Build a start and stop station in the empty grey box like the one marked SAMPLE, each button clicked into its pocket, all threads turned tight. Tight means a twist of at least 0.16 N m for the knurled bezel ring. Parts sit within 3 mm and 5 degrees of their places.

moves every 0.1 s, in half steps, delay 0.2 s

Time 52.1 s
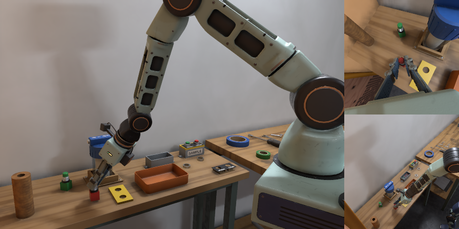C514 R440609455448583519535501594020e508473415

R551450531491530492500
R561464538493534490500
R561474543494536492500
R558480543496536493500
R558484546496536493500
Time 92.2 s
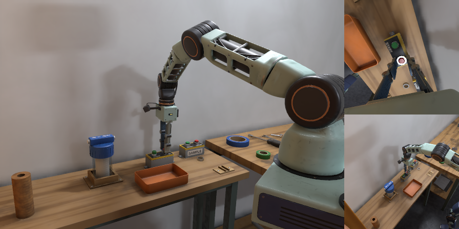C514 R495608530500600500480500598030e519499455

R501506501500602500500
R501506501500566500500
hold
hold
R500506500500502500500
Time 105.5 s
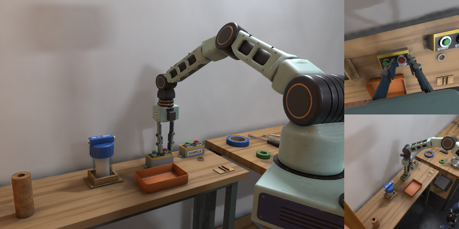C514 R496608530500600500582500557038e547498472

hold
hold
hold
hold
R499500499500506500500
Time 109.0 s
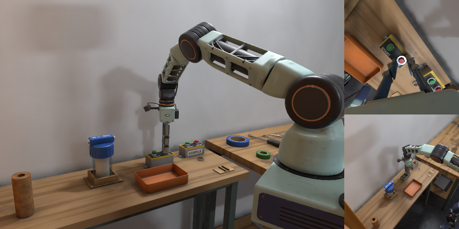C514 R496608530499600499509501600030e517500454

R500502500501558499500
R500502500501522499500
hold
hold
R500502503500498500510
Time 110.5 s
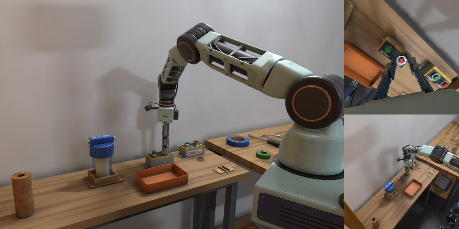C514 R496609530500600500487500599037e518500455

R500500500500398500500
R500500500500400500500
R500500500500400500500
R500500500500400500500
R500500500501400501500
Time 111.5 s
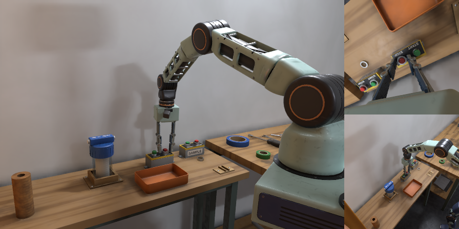C514 R496609530500600500410500456037e529495461

R500500500
hold
hold
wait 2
R497500500500500500484
hold
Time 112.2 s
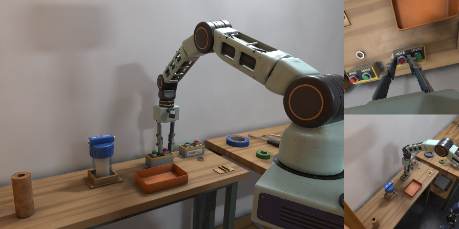C514 R496609530500600500415500447037e529495461

hold
hold
hold
hold
R500500500499508499500
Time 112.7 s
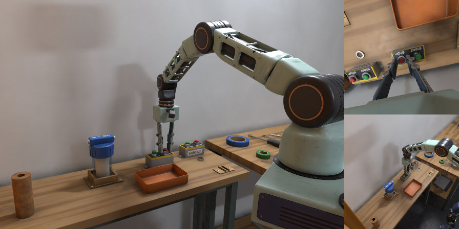C514 R495609530499600500415500447030e529495461

R500500500499540499500
R501500499501576499500
R501500499501590499500
R500500500500594500500
R501500501500596500500
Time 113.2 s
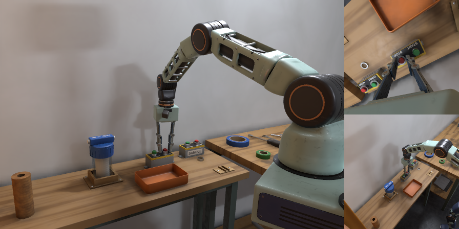C514 R495609530500600500400500491030e526496460

R501500501500596500500
R500500500499594499500
R500500500499594499500
R500500500501594499500
R501500499501590499500
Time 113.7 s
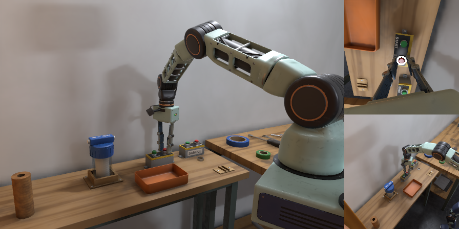C514 R495609530500600500437500578031e521498457

R500500500500558500500
R500500500500524500500
hold
hold
hold
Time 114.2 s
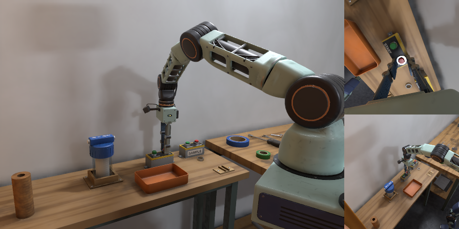C514 R495609530500600500468500595030e519499455

R500500500500542500500
R500500500500580500500
R500500500500562500500
R501500501500522500500
hold
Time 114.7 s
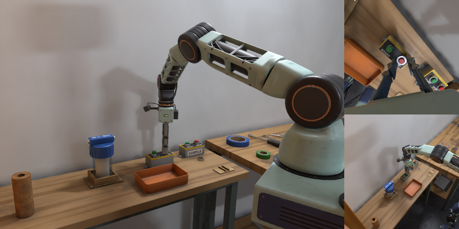C514 R495609530500600500504500600031e517500454

hold
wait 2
R501500501500502500510
R501500501500502500508
hold
hold
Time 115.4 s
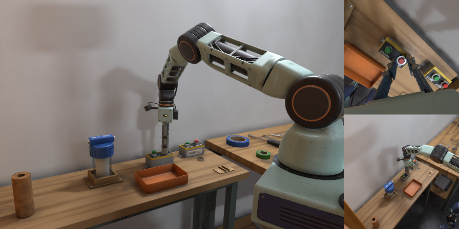C514 R495609530500600500506500600039e517500454

R499498499
R499488499
R500472500500496500500
R507448501501478499500e503470489
R516430504500456500515e513458490
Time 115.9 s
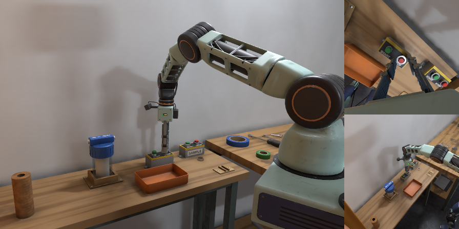C514 R495606530500600500505500600039e518499454

R531426508500432500500
R552436515500418500500
R565456519499414499500
R572474521499412499500
R575492521499410499500
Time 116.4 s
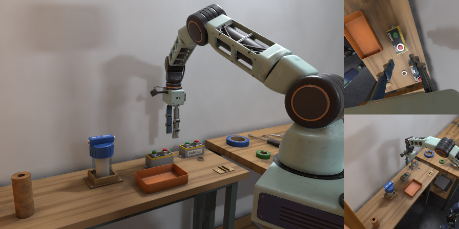C514 R506589533500600501445500584054e526486454

R575504521500410500500
R571520522500412500500
R569534521500410500500
R562550517499412499500
R552562515500414500500
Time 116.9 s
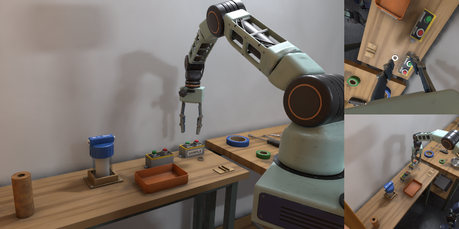C514 R526592539500600500401500513054e540483461

R537568511500422500500
R525568506500434500500
R513554504501458499500
R504536501501484499500
R499518499
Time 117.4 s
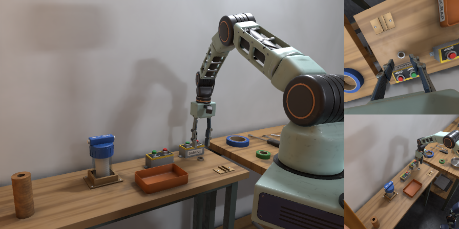C514 R536610542500600500414500450054e548491469

R500506500501500501500
hold
hold
hold
R500510500
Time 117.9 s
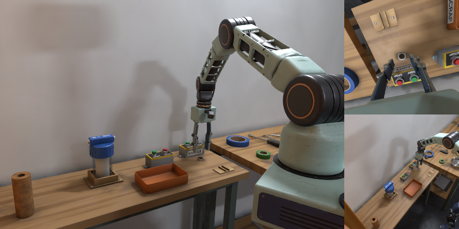C514 R536611541500600500414500449054e548492469

R500524500
R499534501
R499538501
R500532500
R500524500
R500512500500498500500
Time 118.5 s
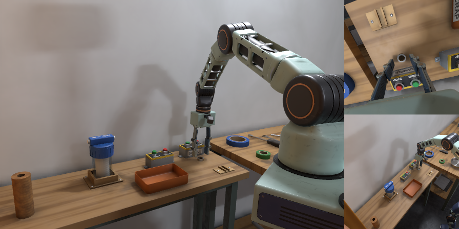C514 R536620541500600500414500449054e548497472

hold
hold
R500500500500500500467
hold
hold
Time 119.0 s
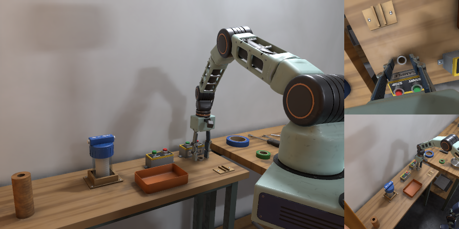C514 R536621542500600500414500449053e548499472

hold
hold
hold
hold
hold
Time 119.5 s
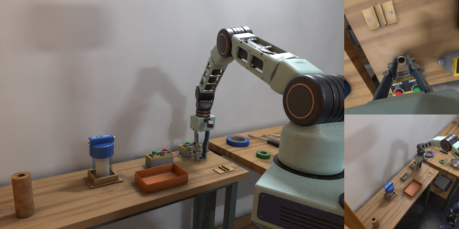C514 R536621542500600500414500449030e548499472

R500486500
R500470500500494500500
R497448500500472500500
R493432499500446500500
R487420496499428499500
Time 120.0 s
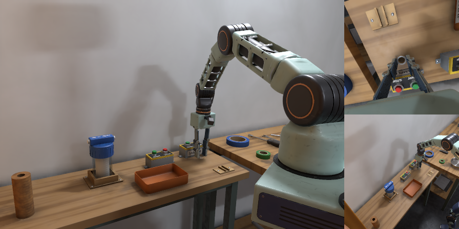C514 R535615542500600500419500441030e549494471

R480418492499418499500
R473420490500414500500
R467428487500414500500
R459436485499412499500
R452444483499412499500
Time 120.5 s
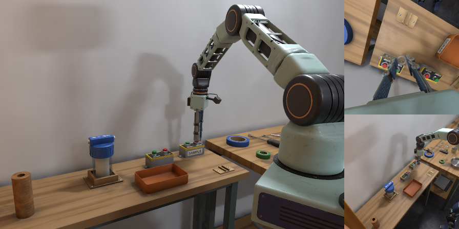C514 R528591539500600501491501400030e553481465

R445452482500412500500
R439460479499412501500
R435472478499414501500
R432482478500414500500
R429492475500412500500
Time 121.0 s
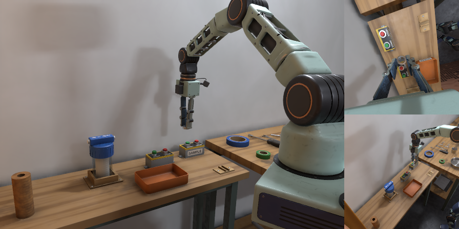C514 R512580533500600500568500427030e552477463

R428502474500412500500
R425516474500412500500
R428528476501412501500
R436548476500412500500
R443560481500414500500
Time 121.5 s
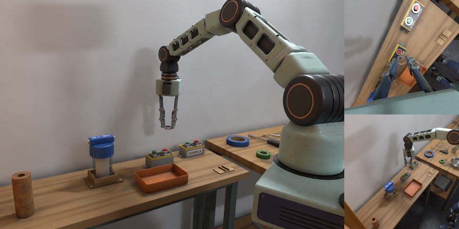C514 R494583527501600500600499494030e546482464

R457568486500424503500
R473568490500440503500
R487554496501464501500
R494536497501488501500
R499516499
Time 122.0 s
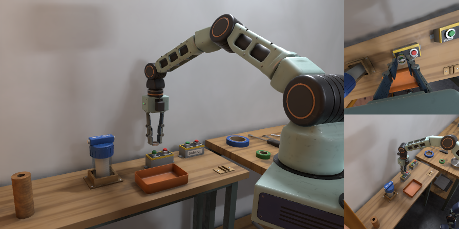C514 R484600524500600500585500553030e542494468

hold
R501500501500500500500
hold
hold
hold
R500508497
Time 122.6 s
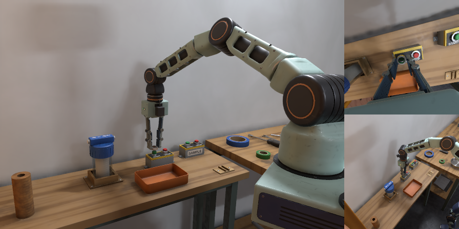C514 R484602524500600500584500554030e541495468

R503516497499498499500
R501520499
R500520500
R500520500
R500518500
R500510500
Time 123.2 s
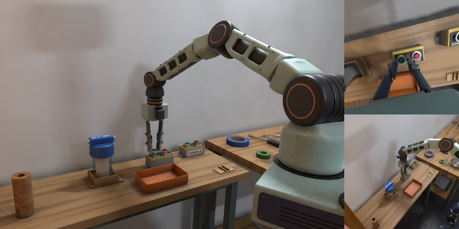C514 R484607523501600500584500555030e541498469

hold
hold
R501510499500544500500
R501510499500588500500
R500510500500604500500
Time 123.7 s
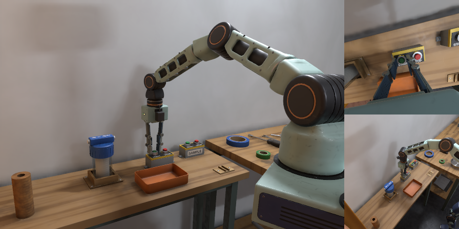C514 R484607523500600500590500544030e540498469

R500510500499604499500
R500510500499604499500
R500510500500606500500
R501510499500606500500
R500510500500604500500
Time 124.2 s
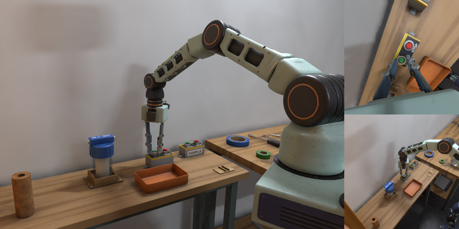C514 R484607523500600500581500441030e535496465

R500510500500604500500
R500508500499604499500
R500508500499604499500
R500508500500604500500
R501508499501604499500
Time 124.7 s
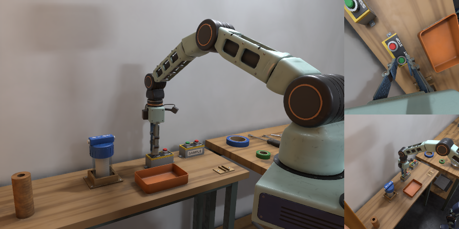C514 R484607524500600500497499400030e530495462

R501508499499604499500
R503508500499604499500
R503508500499604499500
R501508499501606499500
R501508499500606497500
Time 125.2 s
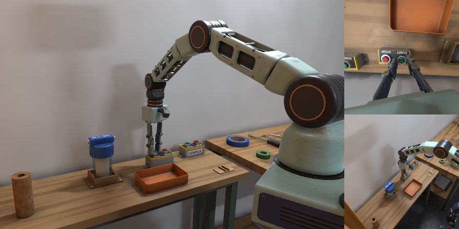C514 R484607524500600500416500446030e524495458

R503508500499604499500
R503508500500604500500
R503508500500606500500
R501508499499604499500e474514483
R501506499499604499500
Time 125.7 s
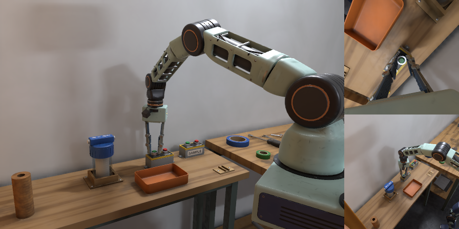C514 R484607524499600500409500540030e519496454

R501506499500604497500
R503506500500604497500
R503506500500606500500
R501506499500604500500
R501506499500604500500
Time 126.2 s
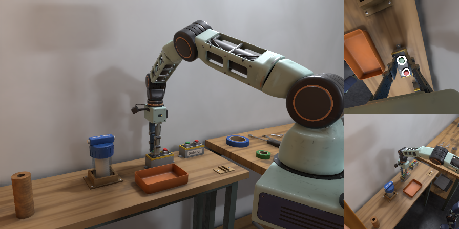C514 R484607524500600500473500596030e514499450

R500506500500604497500
R501506501500596497500
R503506500500562500500
R503506500500524500500
hold
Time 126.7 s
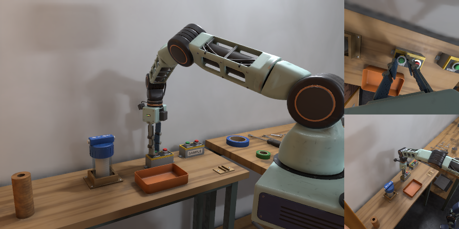C514 R484607523500600500554500584030e510502448

hold
R503506500500502500510
R503506500500502500508
hold
hold
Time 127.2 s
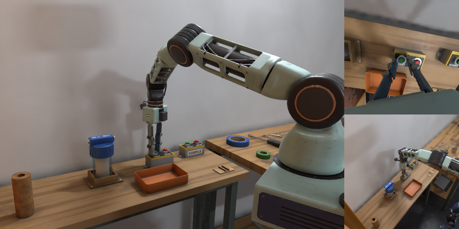C514 R484608523500600500555500583039e510502447

R500498500500492500500
R500500500500456500500
R499500501500418500500
R500500500500400500500
R500498500500398500500
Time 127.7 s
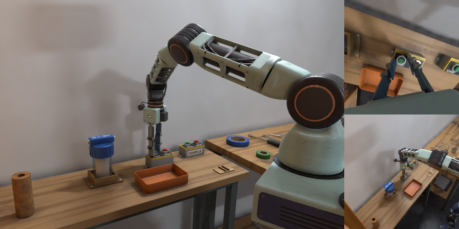C514 R484608523500600500517500599038e511501449

R500498500500396500500
R500500500500398500500
R500500500500398500500
R500500500500396500500e513494510
R500500500499398501500
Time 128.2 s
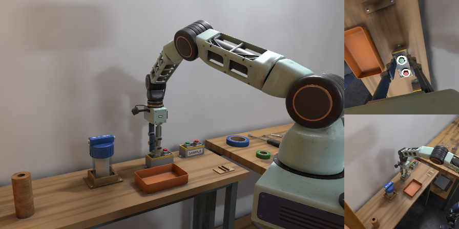C514 R484608524500600500427500569038e516498452

R499502499499398501500
R500500500500398500500
R500500500500396500500
R500498500500398500500
R500500500500398500500
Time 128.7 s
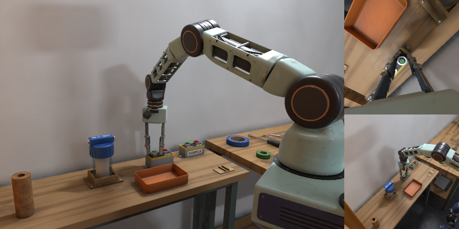C514 R484608523500600500402500478038e521496455

R500500500500396500500
R500500500500396500500
R500500500500398500500
R500500500500396500500
R500500500500398500500
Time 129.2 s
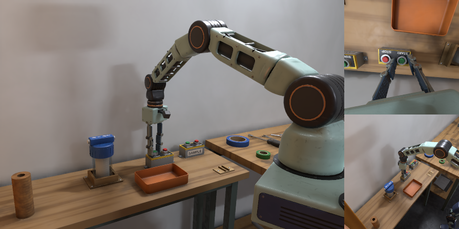C514 R484608523500600500455500411038e526495459

R500500500500398500500
R500500500500398500500
R500500500500398500500
R500500500500396500500
R500500500499398499500
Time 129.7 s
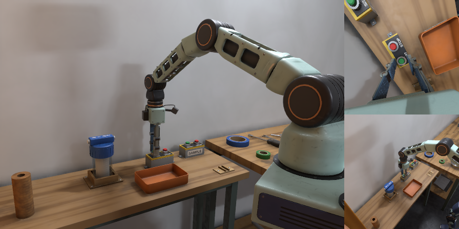C514 R484608524500600500557500418038e532495463

R499500499500396500500
R500502500499398501500
R500500500499400501500
R500500500500398500500
R500500500500398500500
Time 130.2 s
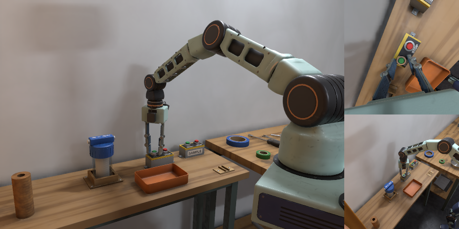C514 R484608524500600500600500501038e537497467

R500500500500404500500
R500500500500440500500
hold
R500500500
hold
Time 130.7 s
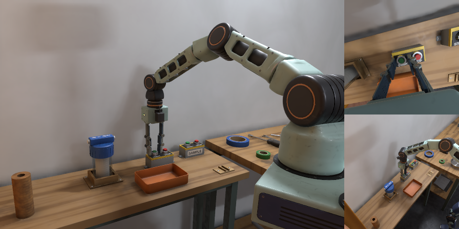C514 R484608523501600500584499554038e540499469

hold
R500498500501500501500
R499498501500500503483
hold
R500500500500500500500
hold
